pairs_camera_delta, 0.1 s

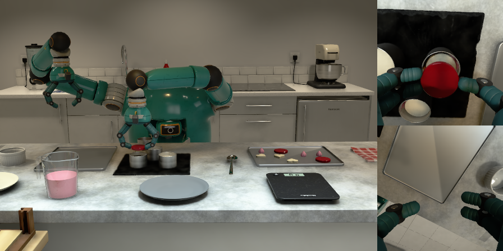R -461 -74 1632, 2 98 20, -83 12 -54, 55, tips 0 -36 135, 12 36 135, -12 36 135. L -171 79 1499, 0 98 20, -100 0 4, 45, tips 0 32 130, 12 -30 130, -12 -30 130. Base. Camera 448, -1 -98 -21

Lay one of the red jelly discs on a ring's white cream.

R: position x=+0 y=+0 z=+0 grip=-1 thumb thumb_x=+0 thumb_y=+0 thumb_z=+0 index index_x=+0 index_y=+0 index_z=+0 middle middle_x=+0 middle_y=+0 middle_z=+0 | L: position x=-1 y=+12 z=-1 grip=-1 thumb thumb_x=+0 thumb_y=-1 thumb_z=+0 index index_x=+0 index_y=+1 index_z=+0 middle middle_x=+0 middle_y=+1 middle_z=+0 | base forward=+0 left=+0 turn_left=+0.0
